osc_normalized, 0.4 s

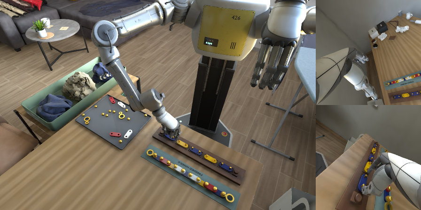R 477 -118 55, 0 0 -100, 24 97 0, 31, tips 13 16 134, 16 79 135, 7 47 72, -11 45 64. L 581 129 582, 0 0 -100, -100 0 0, 104, tips 9 10 133, 25 -112 135, 6 -113 135, -11 -113 131. Base. Camera 1056 45 863, -66 -27 -71, -37 93 -1

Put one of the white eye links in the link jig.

[0.002, 0.001, 0.123, 0.000, 0.000, 0.000, 0.34, 0.000, 0.006, 0.000, 0.000, 0.024, 0.000, 0.000, 0.000, 0.031, 0.000, -0.006, 0.036, 0.000, 0.000, 0.000, 0.000, 0.000, 0.000, -1.00, 0.000, 0.000, 0.000, 0.000, 0.000, 0.000, 0.000, 0.000, 0.000, 0.000, 0.000, 0.000, 0.000, 0.000, 0.000]
